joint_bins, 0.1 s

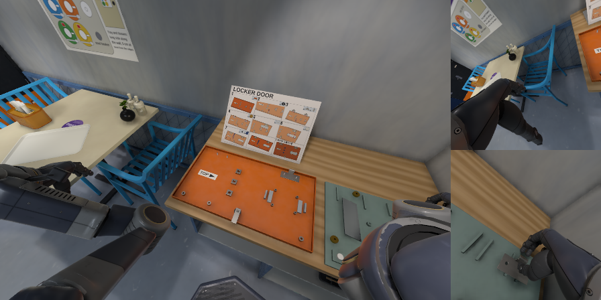R joints 75 64 50 27 -9 -68 -72, 223 -809 51, 0 0 -100, 84 -55 0, 20, tips 15 29 124, 24 64 125, 6 64 125, -10 40 66, -21 39 59. L joints -12 50 55 113 -17 -114 -53, 449 349 222, 0 0 -100, -100 0 0, 96, tips 15 12 123, 21 -106 124, 4 -106 125, -13 -107 122, -28 -104 102. Torso joints 607. Base. Camera 111 -18 668, 67 -13 -73, -19 -98 0

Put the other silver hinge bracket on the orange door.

128 128 128 129 128 128 127 39 128 132 128 128 125 128 128 124 128 128 128 128 128 128 128 128 128 128 128 128 128 128 255 128 128 128 128 128 128 128 128 128 128 128 128 128 128 128 128 128 128 128
